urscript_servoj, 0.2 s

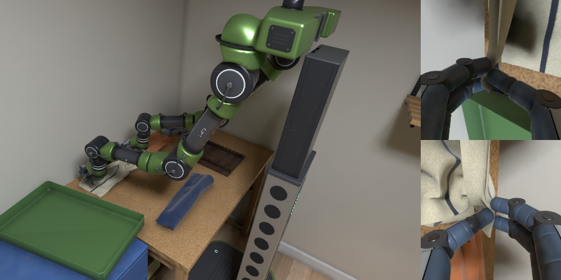R joints -30 30 52 -2 -76 21, 668 78 79, 70 12 -70, 69 12 71, 0, tips 0 -5 142, 12 8 145, -12 7 144. L joints 12 17 72 2 -83 -17, 667 315 78, 71 -6 -70, -70 6 -71, 0, tips 0 4 141, 12 -8 145, -12 -7 144. Torso joints 739. Base. Camera -210 935 939, 37 -77 -52, -86 -50 13
servoj([-0.5300, 0.5210, 0.9033, -0.0355, -1.3322, 0.3648]) # right
rq_move(255) # right
set_thumb([0.000, -0.005, 0.142]) # right
set_index([0.012, 0.008, 0.145]) # right
set_middle([-0.012, 0.007, 0.144]) # right
servoj([0.2146, 0.2925, 1.2549, 0.0299, -1.4516, -0.3035]) # left
rq_move(255) # left
set_thumb([0.000, 0.004, 0.141]) # left
set_index([0.012, -0.008, 0.145]) # left
set_middle([-0.012, -0.007, 0.144]) # left
set_torso([0.739])
set_base([0.000, 0.000, 0.0000])

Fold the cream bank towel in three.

servoj([-0.5405, 0.5065, 0.9297, -0.0176, -1.4011, 0.3710]) # right
set_thumb([0.000, 0.009, 0.134]) # right
set_index([0.012, -0.006, 0.139]) # right
set_middle([-0.012, -0.004, 0.139]) # right
servoj([0.2154, 0.2760, 1.2840, 0.0112, -1.5237, -0.3024]) # left
set_thumb([0.000, -0.008, 0.134]) # left
set_index([0.012, 0.004, 0.139]) # left
set_middle([-0.012, 0.003, 0.139]) # left
set_base([0.000, 0.000, -0.0001])
